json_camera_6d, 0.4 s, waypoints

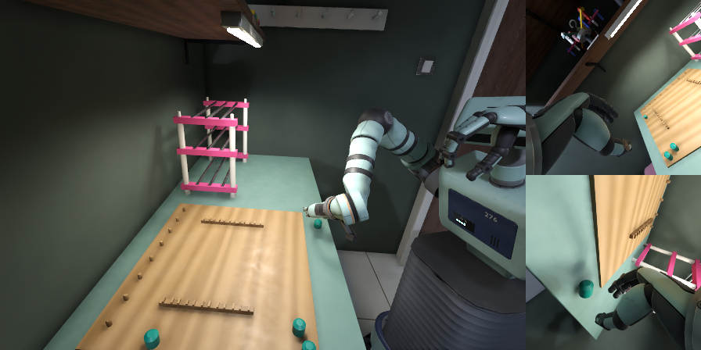R 187 124 803, 34 17 93, -94 1 34, 38, tips 12 14 105, 18 64 105, 4 64 105. L 286 -14 355, -46 81 36, 89 40 23, 40, tips 13 -11 105, 17 -64 105, 4 -65 106. Base. Camera 512, 4 -90 -42
{"right": {"position": [0.187, 0.124, 0.803], "rotation": [-0.044, 0.986, -0.162, -0.941, 0.014, 0.339], "gripper": 0.038, "thumb": [0.012, 0.014, 0.105], "index": [0.018, 0.064, 0.105], "middle": [0.004, 0.064, 0.105]}, "left": {"position": [0.286, -0.014, 0.355], "rotation": [-0.036, -0.426, 0.904, 0.886, 0.404, 0.226], "gripper": 0.040, "thumb": [0.013, -0.011, 0.105], "index": [0.017, -0.064, 0.105], "middle": [0.004, -0.065, 0.106]}, "base": [0.000, 0.000, 0.000]}

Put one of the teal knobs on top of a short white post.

{"right": {"position": [0.185, 0.170, 0.825], "rotation": [-0.042, 0.985, -0.165, -0.941, 0.017, 0.339], "gripper": 0.037, "thumb": [0.012, 0.014, 0.105], "index": [0.018, 0.064, 0.105], "middle": [0.004, 0.064, 0.106]}, "left": {"position": [0.286, -0.014, 0.355], "rotation": [-0.036, -0.424, 0.905, 0.887, 0.404, 0.225], "gripper": 0.041, "thumb": [0.013, -0.011, 0.104], "index": [0.018, -0.065, 0.106], "middle": [0.004, -0.065, 0.105]}, "base": [0.000, 0.000, 0.000]}
